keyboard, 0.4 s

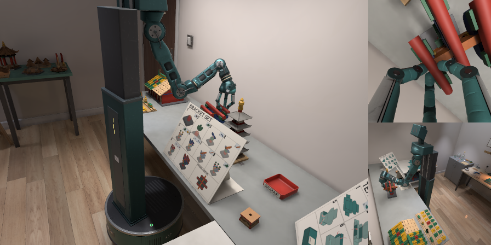R 265 545 1293, -2 100 -4, -77 1 64, 16, tips 0 -13 152, 21 12 153, -10 6 153. Base. Camera 729, 2 45 89, 100 -5 0

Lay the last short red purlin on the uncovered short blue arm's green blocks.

> z8 thumb 0 -5 0 index 11 6 2 middle -9 5 3
